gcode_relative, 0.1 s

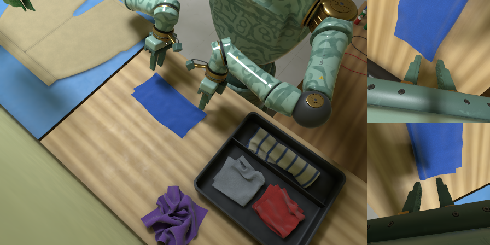R 441 -162 69, 36 2 -93, 93 -2 36, 29. L 449 68 64, 35 3 -94, -92 -19 -35, 30. Base. Camera 855 307 933, -32 -26 -91, -65 76 1

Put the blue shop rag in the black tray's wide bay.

T1 G91 G1 X3.1 Y-4.8 Z4.0 A0.1 B1.2 C0.5 S29.3
T2 G91 G1 X3.4 Y-4.0 Z3.1 A-0.8 B1.3 C3.5 S30.3
